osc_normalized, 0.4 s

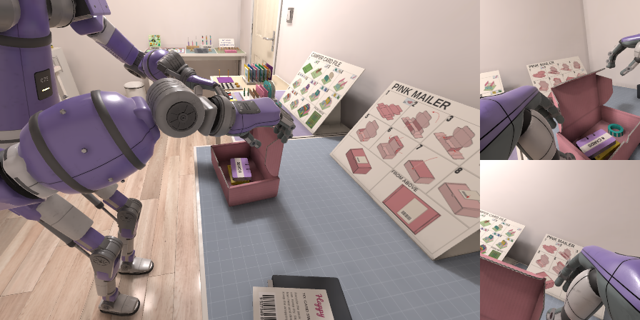R 613 -160 990, 36 43 -83, 85 22 49, 35, tips 15 22 124, 21 72 125, 4 72 125, -13 73 121. L 470 95 936, 27 -49 -83, -94 5 -34, 48, tips 15 -15 124, 21 -78 126, 4 -79 125, -13 -79 122. Base. Camera 551 -580 1214, 1 83 -56, 100 1 3

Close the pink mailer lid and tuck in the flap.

[0.042, 0.022, -0.250, 0.010, 0.006, 0.000, 0.27, 0.000, 0.000, 0.000, 0.000, 0.000, 0.000, 0.000, 0.000, 0.000, 0.000, 0.000, 0.000, 0.218, 0.106, 0.210, -0.087, -0.386, -0.166, 0.00, 0.000, 0.000, 0.000, 0.000, 0.000, 0.000, 0.000, 0.000, 0.000, 0.000, 0.000, 0.000, 0.000, 0.000, 0.000]
